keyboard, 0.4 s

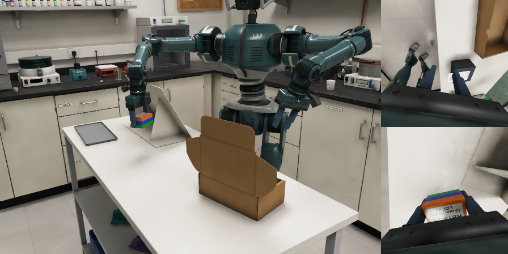R -222 417 1318, 0 100 1, 48 -1 88, 75. L 311 373 1107, -30 94 16, -92 -24 -31, 40. Base. Camera 555, -1 32 95, 100 3 0

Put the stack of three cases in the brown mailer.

R> x6 B 7 16 -0.7
